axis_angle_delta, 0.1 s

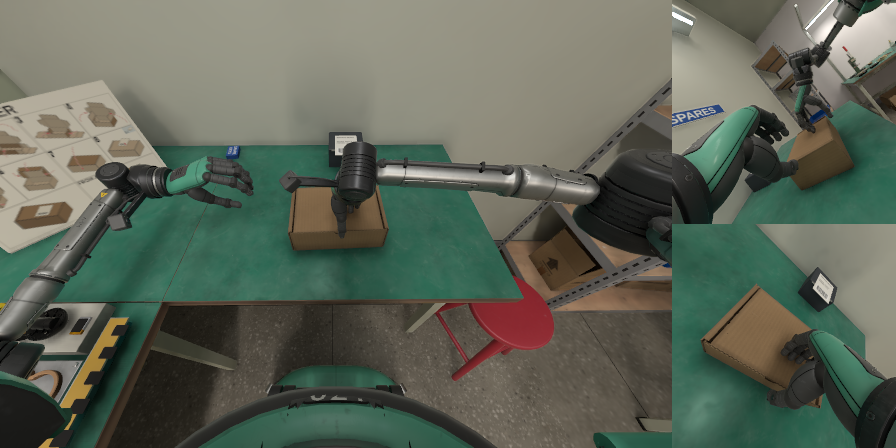R 455 -11 897, -13 0 -99, 99 5 -13, 60, tips 15 9 125, 21 85 125, 4 84 125, -13 85 122, -28 87 110. L 480 211 952, 12 -73 -67, -5 67 -74, 40, tips 15 -19 125, 21 -74 126, 4 -74 125, -12 -75 122, -28 -77 109. Base. Head 0 46. Camera 125 0 1308, 62 0 -79, 0 -100 0

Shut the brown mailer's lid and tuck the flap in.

right position: 0.0 -0.1 0.6; rotation: -0.21 0.96 0.16 0.5; gripper: 5.4; thumb: 0.0 0.4 0.0; index: 0.0 -0.6 0.0; middle: 0.0 -0.5 0.0; ring: 0.0 -0.5 0.0; little: 0.0 -0.4 0.0
left position: 0.0 0.0 0.0; gripper: 4.0; thumb: 0.0 0.1 0.0; index: 0.0 0.1 0.0; middle: 0.0 0.1 0.0; ring: 0.0 0.0 0.0; little: 0.0 0.0 0.0
base: 0.0 0.0 0.0
